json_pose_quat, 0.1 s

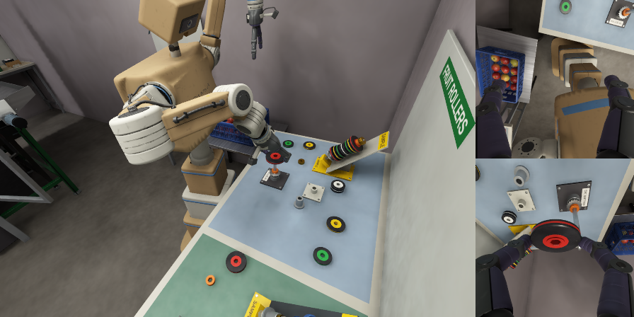R 411 -213 227, 21 45 -87, -91 42 0, 60, tips 0 -38 146, 0 39 147. L 283 200 448, 0 0 -100, 0 -100 0, 126, tips 0 75 146, 0 -74 147. Base. Camera 482 -773 704, -26 72 -65, 96 25 -11
{"right": {"position": [0.411, -0.213, 0.227], "rotation": [0.218, -0.521, 0.814, 0.138], "gripper": 0.060, "thumb": [0.000, -0.038, 0.146], "index": [0.000, 0.039, 0.147]}, "left": {"position": [0.283, 0.200, 0.448], "rotation": [0.001, -1.000, 0.000, 0.001], "gripper": 0.126, "thumb": [0.000, 0.075, 0.146], "index": [0.000, -0.074, 0.147]}, "base": [0.000, 0.000, 0.000]}

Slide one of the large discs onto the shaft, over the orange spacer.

{"right": {"position": [0.401, -0.155, 0.237], "rotation": [0.215, -0.538, 0.802, 0.144], "gripper": 0.046, "thumb": [0.000, -0.020, 0.142], "index": [0.000, 0.011, 0.141]}, "left": {"rotation": [0.000, -1.000, 0.000, 0.001]}}
